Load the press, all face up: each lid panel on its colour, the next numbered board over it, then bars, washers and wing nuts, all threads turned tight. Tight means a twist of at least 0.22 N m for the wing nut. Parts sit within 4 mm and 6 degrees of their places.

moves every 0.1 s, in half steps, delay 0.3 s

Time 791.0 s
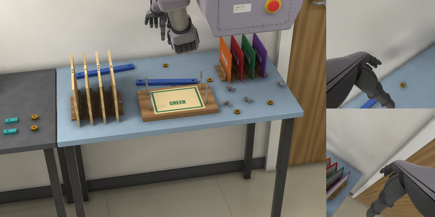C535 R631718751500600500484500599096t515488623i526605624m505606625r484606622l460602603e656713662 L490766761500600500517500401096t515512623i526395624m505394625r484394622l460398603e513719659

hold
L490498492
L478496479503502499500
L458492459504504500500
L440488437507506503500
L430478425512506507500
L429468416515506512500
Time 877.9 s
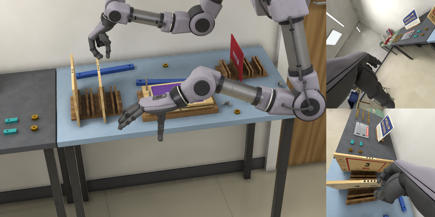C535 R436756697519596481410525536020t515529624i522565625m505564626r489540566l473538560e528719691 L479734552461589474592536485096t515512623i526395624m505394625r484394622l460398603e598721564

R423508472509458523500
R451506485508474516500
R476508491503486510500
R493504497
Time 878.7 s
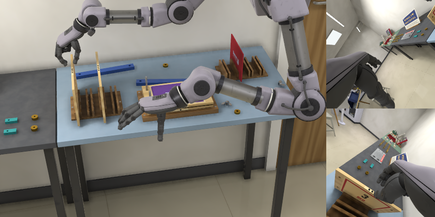C535 R405756688500600500401500484020t515529624i522565625m505564626r489540566l473538560e509705689 L479734552461589474592536485096t515512623i526395624m505394625r484394622l460398603e598721564

R500510500
R502520499
R502530499
R502538499
R502542499
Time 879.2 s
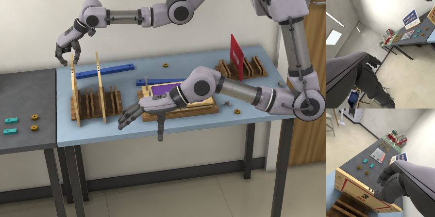C535 R405757688500600500401500484020t515529624i522565625m505564626r489540566l473538560e509706689 L479734552461589474592536485096t515512623i526395624m505394625r484394622l460398603e598721564

R502542499t500502500i500499500m500497499
R500532500500498500500t500505500i500496500m500494499
R500524500
R500514500t500505500i500496500m500495500
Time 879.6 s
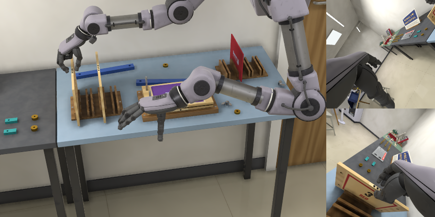C535 R406765687500600500401500484020t515529624i522565625m505564626r489540566l473538560e509705690 L479734552461589474592536485096t515512623i526395624m505394625r484394622l460398603e598721564

R500506500t500504500i500496500m500496500
Rt500505500i500496500m500496500
Rt499500500i500495500m500500501
Rt500499500i500495500m500501500
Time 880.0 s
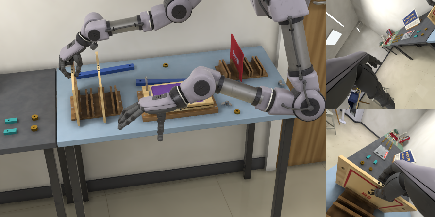C535 R406771687500600500401500483011t515534624i522561625m505558625r489540566l473538560e508704690 L479734552461589474592536485096t515512623i526395624m505394625r484394622l460398603e598721564

Ri500497500
Rt501516495i500496498m500493497r500500499l500500499
Rt503529489i499491496m500487494r500500497l500500497
R500496500t504536483i499485493m500484492
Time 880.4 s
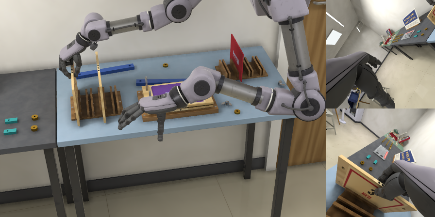C535 R406771687500600500401500483007t515534625i521556626m505557626r489540566l473538560e508704690 L479734552461589474592536485096t515512623i526395624m505394625r484394622l460398603e598721564

R500486500t505533483i499484492m500484491r500500497
R500468500t505532484i499483492m500483491r500500497l500500498
R500456500l500500498
R498458501r500500497l500500498
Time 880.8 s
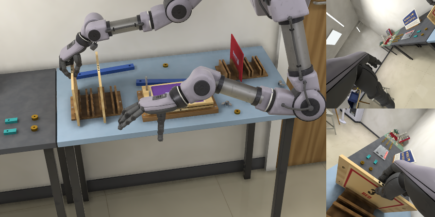C535 R406771687500600500401500483003t515538624i521556625m505556625r489540564l473538557e508704690 L479734552461589474592536485096t515512623i526395624m505394625r484394622l460398603e598721564

R498466501r500500497l500500498
R500480500
Rr500501497l500501498
hold
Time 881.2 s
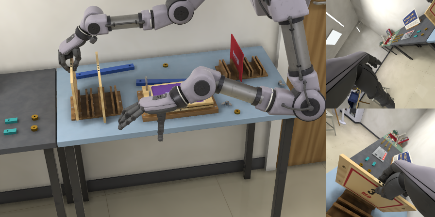C535 R406764687500600500401500483003t515538624i521556625m505556625r489540561l473538556e509706690 L479734552461589474592536485096t515512623i526395624m505394625r484394622l460398603e598721564

hold
Rr500501499l500501498
hold
R498490508500502500500
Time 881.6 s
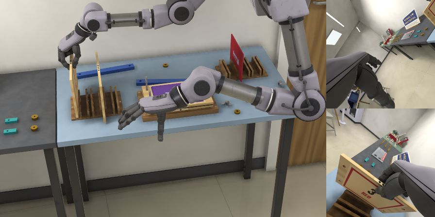C535 R406761687500600500401500483003t515538624i521556625m505556625r488541557l473538553e510706690 L479734552461589474592536485096t515512623i526395624m505394625r484394622l460398603e598721564

R496476521501504502500
R495456543501504506500
R498434564501504509500
R502422578499506510500
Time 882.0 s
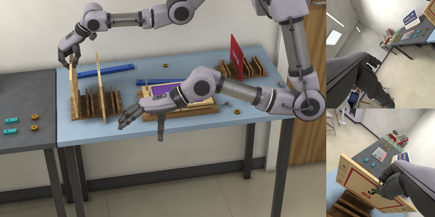C535 R406760688500600500401500484003t515538624i521556625m505556625r488542556l472539551e510706690 L479734552461589474592536485096t515512623i526395624m505394625r484394622l460398603e598721564

R506416587497508511500
R512422591496508509500
R519428594497510507500
R529432595498516501500
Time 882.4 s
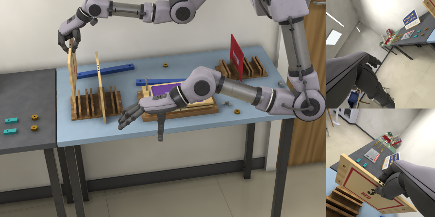C535 R405747701494600500401494487003t515538624i521556625m505556625r488542556l472539551e512708697 L479734552461589475592536485096t515512623i526395624m505394625r484394622l460398603e598721564

R540436590500522493500
R551444581500530484500
R562458568499540475500
R564470557495548468500
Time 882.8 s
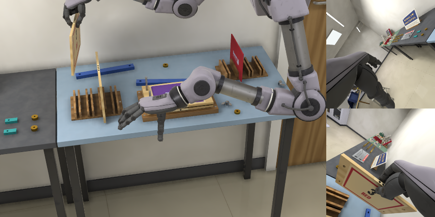C535 R410731721489599499401489496003t515538624i521556625m505556625r488542556l472539551e515710713 L479734552461589475592536485096t515512623i526395624m505394625r484394622l460398603e598721564

R559486544488550465500
R552500532483552464500
R543516521477550465500
R539530514468548466500
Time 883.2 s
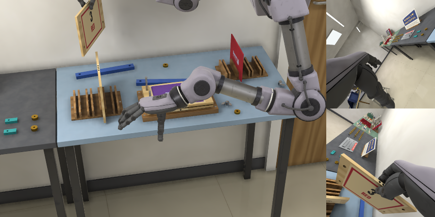C535 R423722736505600498403505524003t515538624i521556625m505556625r488542556l472539551e516708722 L479734552461589475592536485096t515512623i526395624m505394625r484394622l460398603e598721564

R534540506464544468500
R534544498461544470500
R536548490459542471500
R541554483458538472500
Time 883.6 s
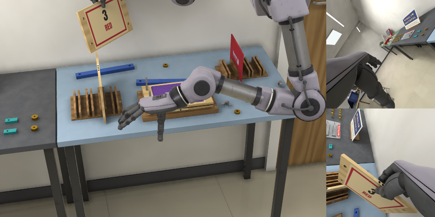C535 R433724741523595478420531551003t515538624i521556625m505556625r488542556l472539551e514705728 L479734552461589474592536485096t515512623i526395624m505394625r484394622l460398603e598721564

R547556470455536471500
R557556459454532469500
R568556450454528469500
R577556445458522472500
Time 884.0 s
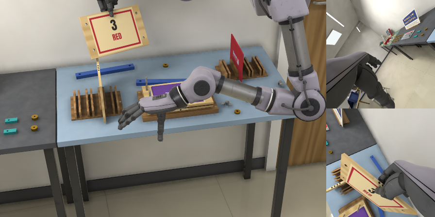C535 R441733738531577443450563559003t515538624i521556625m505555625r488542556l472539551e518704735 L479734552461589475592536485096t515512623i526395624m505394625r484394622l460398603e598721564

R585556443460514475500
R592558443461510477500
R593556449465506481500
R597560456468506486500
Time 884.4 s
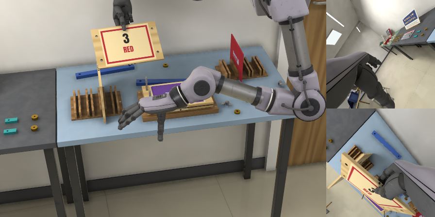C535 R455745727528546416479589541003t515538624i521556625m505555625r488542556l472539551e530708742 L479734552461589475592536485096t515512623i526395624m505394625r484394622l460398603e598721564

R599564462472506491500
R600568473474508495500
R595568480477510497500
R582558489483510499500
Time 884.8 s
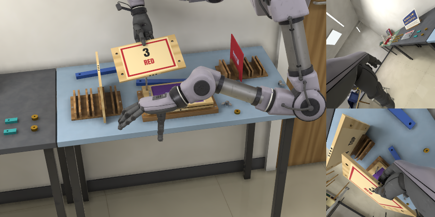C535 R477758714526514404498599514003t516538624i521556625m505555625r488542556l472539551e547712746 L479734552461589475592536485096t515512623i526395624m505394625r484394622l460398603e598721564

R561544494488508500500
R535524500493506500500
R512508500
hold
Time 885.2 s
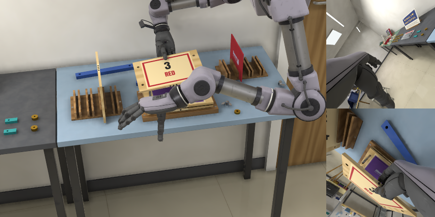C535 R497771709519497402501600497003t516538624i521556625m505555625r488542556l472539551e564714747 L479734552461589475592536485096t515512623i526395624m505394625r484394622l460398603e598721564

hold
hold
R503506498497498507500
R505514497495498515500
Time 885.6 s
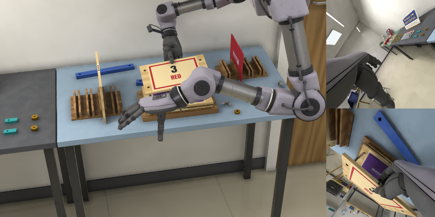C535 R502774709516494402501600494003t516538624i521556625m505555625r488542556l472539551e568714747 L479734552461589474592536485096t515512623i526395624m505394625r484394622l460398603e598721564

R504518495497500514500
R502518496496500509500
R501516497
R500514500
